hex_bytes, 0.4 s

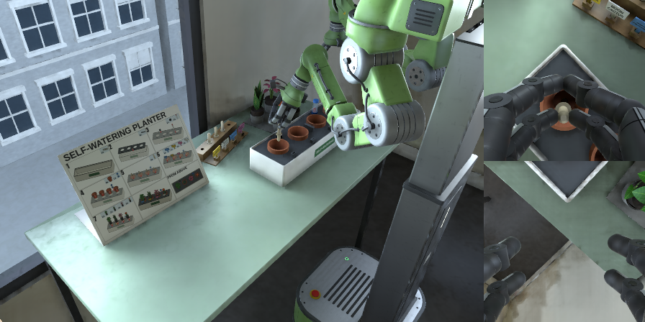R 378 709 1582, 1 100 0, -100 1 -4, 77, tips 18 -46 147, 18 47 147, -18 47 147, -18 -47 147. L 116 740 1180, -43 90 -3, -4 1 100, 0, tips 18 5 146, 18 -8 146, -18 -12 147, -18 12 147. Base. Camera 1744, 0 61 79, 100 0 0

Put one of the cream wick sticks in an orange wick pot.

80080080080080080063A80080080080080080080080080080080080073580C9A37FF81C7FFFFF800800800800800800800800800800800800800800800
